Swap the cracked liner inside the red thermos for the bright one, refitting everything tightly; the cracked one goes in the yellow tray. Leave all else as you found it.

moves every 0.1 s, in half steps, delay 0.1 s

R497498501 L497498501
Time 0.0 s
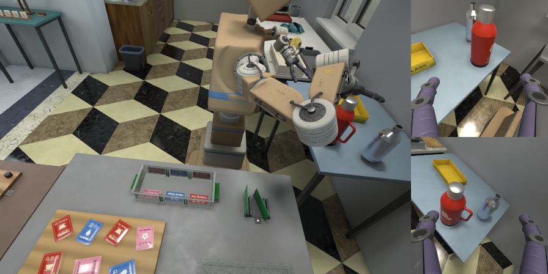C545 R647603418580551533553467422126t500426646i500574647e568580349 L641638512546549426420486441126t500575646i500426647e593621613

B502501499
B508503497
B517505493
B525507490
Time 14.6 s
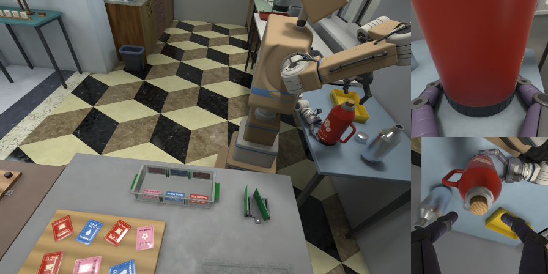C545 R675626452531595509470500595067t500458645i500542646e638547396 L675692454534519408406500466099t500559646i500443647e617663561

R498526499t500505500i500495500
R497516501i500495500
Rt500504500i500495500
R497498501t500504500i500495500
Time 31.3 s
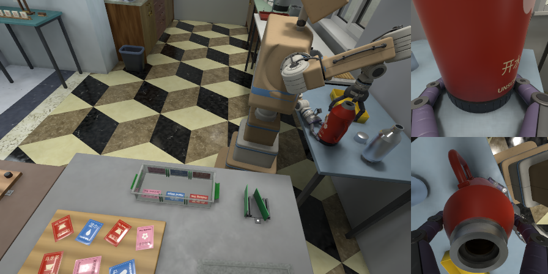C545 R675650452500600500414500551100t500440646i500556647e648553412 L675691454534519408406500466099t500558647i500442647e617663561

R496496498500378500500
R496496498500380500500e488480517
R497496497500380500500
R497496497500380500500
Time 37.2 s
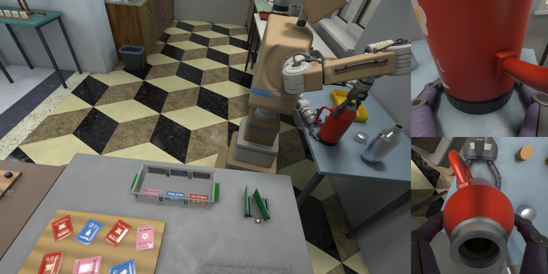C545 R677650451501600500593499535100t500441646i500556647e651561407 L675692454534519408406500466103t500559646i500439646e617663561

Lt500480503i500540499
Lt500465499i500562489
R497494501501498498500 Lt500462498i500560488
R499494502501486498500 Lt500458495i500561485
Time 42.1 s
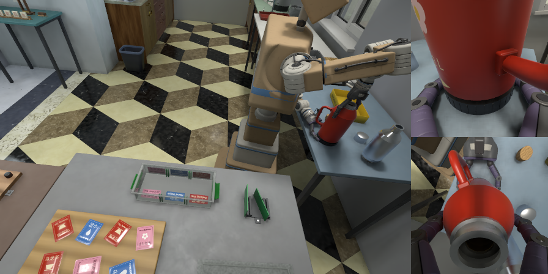C545 R677649452501600501593499535099t500441646i500557647e651561407 L675692454534519408406500466104t500560646i500440646e617663561

Lt500492503i500522502
R498496499501502498500 Lt500476502i500545497
Lt500463499i500563488
R497494501501498498500 Lt500461498
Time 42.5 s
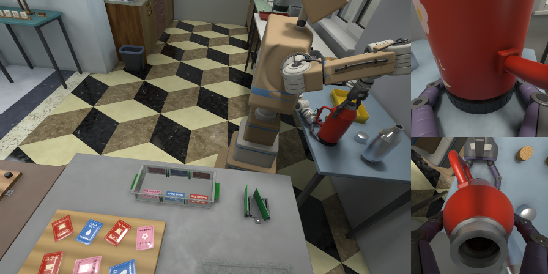C545 R676649451501600501594499535099t500441646i500556647e651561407 L675692454534519408406500466100t500560647i500443647e617663561

R499494502501486498500 Lt500458496i500561485
R499494502501468498500 Lt500458495
R499496502501436498500e495486507
R498496504501406498500 Li500562485
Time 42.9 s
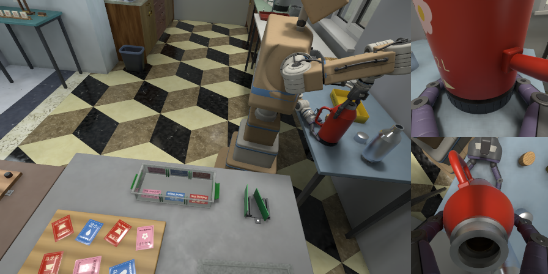C545 R677649452501600501587499549099t500441646i500556647e651561407 L675692454534519408406500466099t500558647i500443647e617663561

R497494503499388497500
R496494505501382498500e493482512
R497496503501380498500
R495496502500380500500
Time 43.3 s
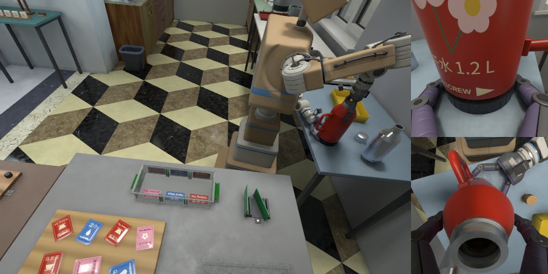C545 R676649452500600501528499596099t500441646i500556647e649557409 L675692454534519408406500466099t500558647i500443647e617663561

R495496502500378500500e493480512
R495496502500378500500
R496496500501380498500
R494498499501378498500e490482513
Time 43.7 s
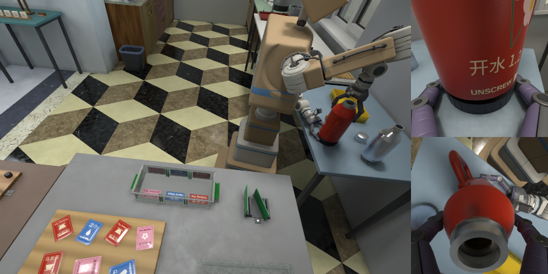C545 R676649452500600500446500584099t500441646i500556647e648552412 L675692454534519408406500466099t500558647i500443647e617663561

R494498498500378500500
R494496498500378500500
R496496498500380500500e490484518
R496496498500378500500
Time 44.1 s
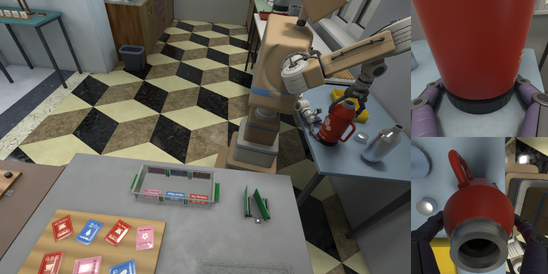C545 R675649452500600500400500504099t500441646i500557647e645548415 L675692454534519408406500466099t500558647i500443647e617663561

R497498497500382500500
R497498497500382500500e490484518
R499498497498380499500e495492511
R499496497499378497500
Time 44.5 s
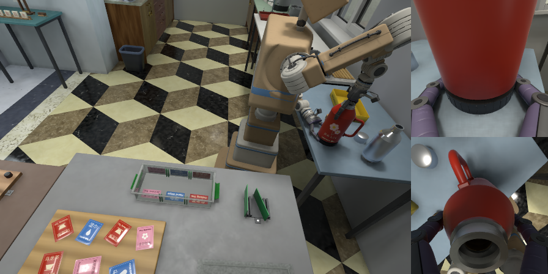C545 R675649451500600500423500436099t500441646i500557647e643545417 L675692454534519408406500466099t500559647i500443647e617663561

R501496498501380498500e502502496
R501496498500382500500
R501496498500380500500e503504499
R500496500498378499500e503504499
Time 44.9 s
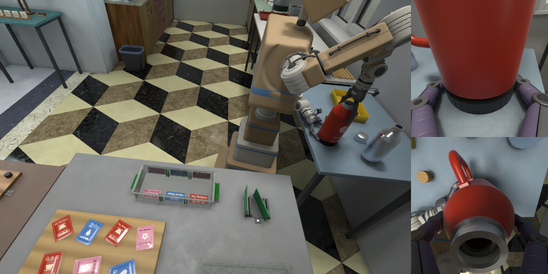C545 R676649451500600500498500400099t500441646i500557647e643544418 L675692454534519408406500466099t500559647i500443647e617663560

R500496500499382497500e504506495
R502498501500386500500
R500498500500406500500
R500496500500432500500
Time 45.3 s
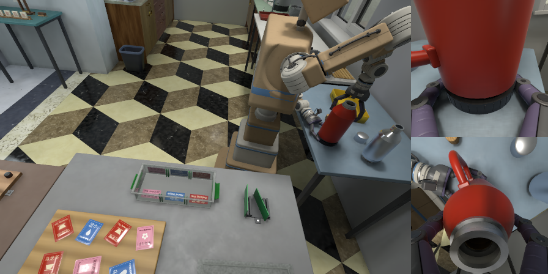C545 R676649451501600500571499429099t500441646i500557647e643545418 L675692454534519408406500466099t500558647i500443647e617663560

R498496499500464500500
R497498501500486500500
R497498501
hold
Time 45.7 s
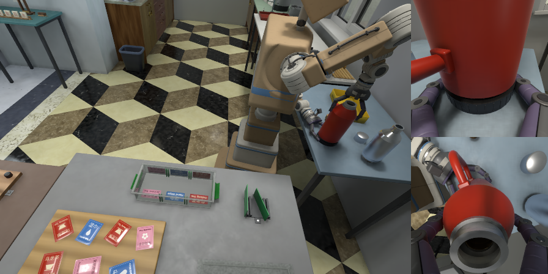C545 R676649451501600500585499448099t500441646i500557647e642544419 L675692454534519408406500466099t500558647i500443647e617663560

R498494499
R498486499
R497480501
R497484501
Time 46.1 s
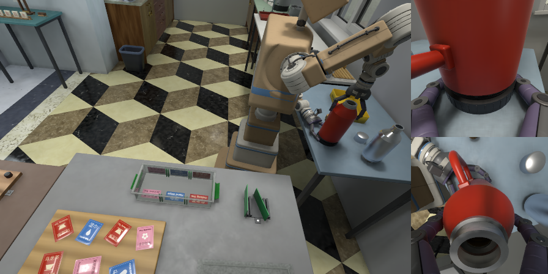C545 R676647451501600500585499448099t500441646i500557647e642543419 L675692454534519408406500466099t500558647i500443647e617663560

hold
R498496499
hold
R498492499 Lt500470500i500549493
R497474501 Lt500490501i500517501
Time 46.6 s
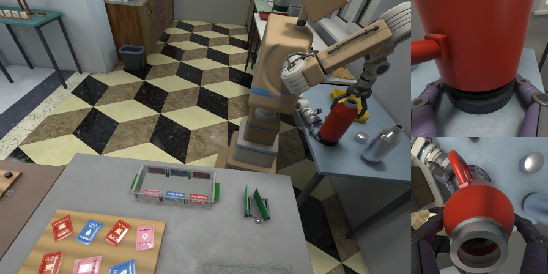C545 R676646451501600500585499448099t500441646i500557647e641542419 L675692454534519408406500466099t500558647i500443647e617663560

R497450501 Lt500501500i500499500
R497432501500504500500 Lt500503500i500497500
R498416499502510501500 Lt500504500i500495500
R496398498502528501500 Lt500511500i500487500
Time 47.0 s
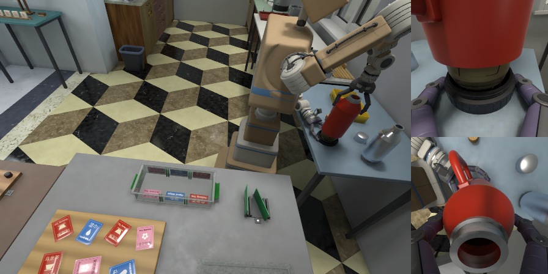C545 R676638451501600500585499447099t500441646i500557647e637538418 L675692454534519408406500466104t500561646i500440647e617663560

R496380498500544500500 Lt500510499
R496370500499556502500 Lt500506500i500494500
R494368498499558502500
R490382474499562502500e458476506 Lt500499500i500502500
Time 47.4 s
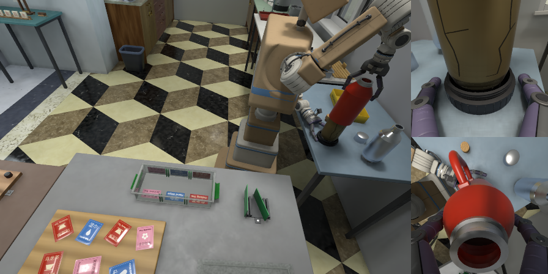C545 R676615451501600501568500426099t500441646i500557647e627530417 L675692454534519408406500466126t500572646i500428647e617663560

R481402444500564500500e464482487
R471442411500560500500e475494448
R465488389499554502500e481506418 L498492499
R467538390499552502500 L499472497502500501500
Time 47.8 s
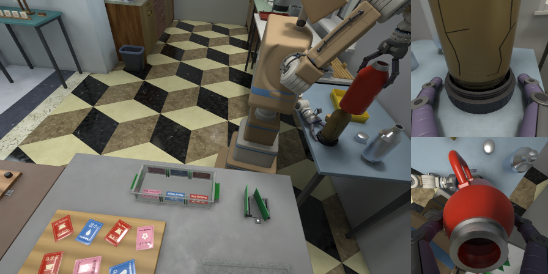C545 R673596441501600501531501405099t500441646i500557647e619526413 L675692454534519408406500466124t500571646i500430647e617663560

R472576405499552502500 L499452497504500502500
R476602424497550501500 L499434497504500502500
R480614441497548501500 L500426500504500502500
R483618453497546501500 L500422500506500502500
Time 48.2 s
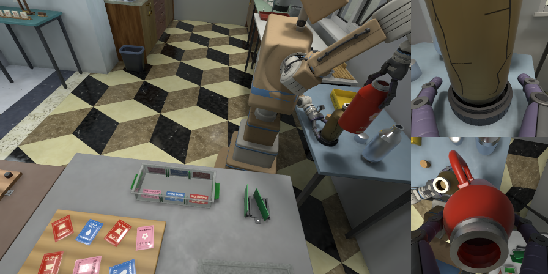C545 R667609421501600501495501400099t500441646i500557647e618533392 L675684453533521408406500466124t500571646i500430647e616663561

R485618459500542500500e524560445 L501424498506500502500
R488622468500536500500e530560456 L499428497504500502500
R491620481500528500500e538562468 L498438499502500501500
R495606496501518498500e542560483 L500462500
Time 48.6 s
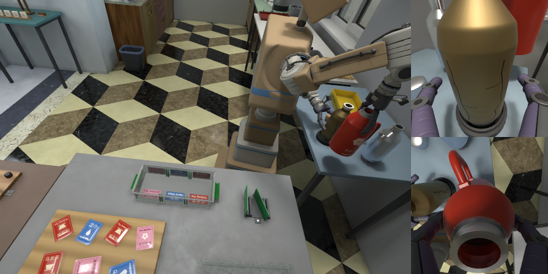C545 R665634412500600500466500406099t500441646i500557647e624545380 L675669453533525409406500466124t500571646i500430647e616663560

R497592501501512498500 L499484502501500498500
R498562504e528548490 L499496502
R497540503e521542492 L499498502500500500500
R499516502e511526494 L499498502
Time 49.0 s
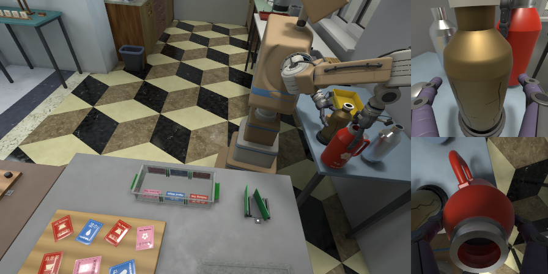C545 R664655411500600501457501410099t500441646i500557647e632558376 L676664453533526409406500466124t500571646i500430647e617663559

hold
hold
R497500501
Rt500531500i500453493 Lt500494500i500505500
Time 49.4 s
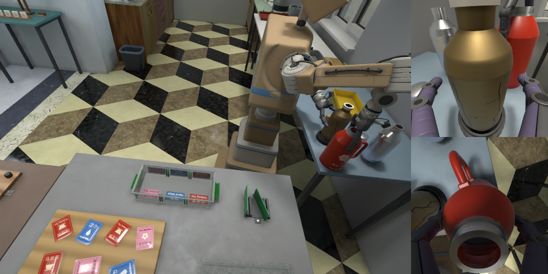C545 R664656411500600500457501410099t500441646i500557647e632559376 L676664453533526409406500466124t500571646i500430647e617663559

R497502501500500500500t500511501i500484501 L499498502t500488500i500511500
Rt500499500i500501500 L501500503t500489500i500511500
Rt500497500i500503501 Lt500492500i500510500
R498498499t500495500i500504501 L500498500t500495500i500511500
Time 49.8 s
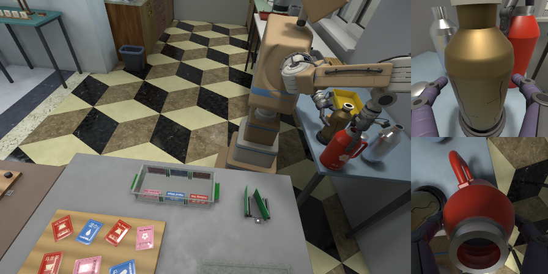C545 R664656411500600500457500410104t500439646i500559647e632559376 L676665453533526409406500466102t500559646i500441647e617663559

R498482499t500490500i500513500 Lt500495500i500511500
R497458501t500490499i500510499 Lt500495500i500511500
R497426503t500494500 Lt500493500i500504500
R498404504t500499500 Lt500492500i500499500
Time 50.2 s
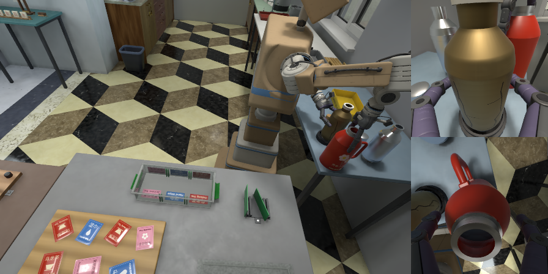C545 R664651411500600501457501410125t500428645i500570647e631558376 L676665453533526409406500466084t500553646i500452647e618663559

R498408504t500502501 Lt500498500i500509499
R498430504 Lt500484500i500533495
R497460501 Lt500470496i500553484
R499484502 Lt500462494i500556481
